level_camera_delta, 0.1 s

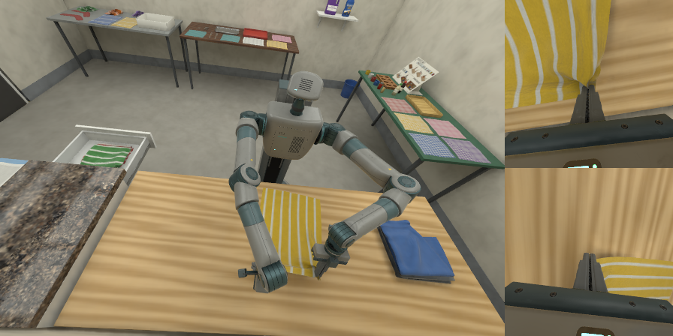R 103 875 174, -10 95 29, 12 -27 95, 2. L 379 872 152, -3 95 -31, 99 0 -10, 3. Base. Camera 1752, 8 77 63, 99 -11 0

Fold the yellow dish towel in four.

R500500500500500500501 L500500500500500500497 B521500500
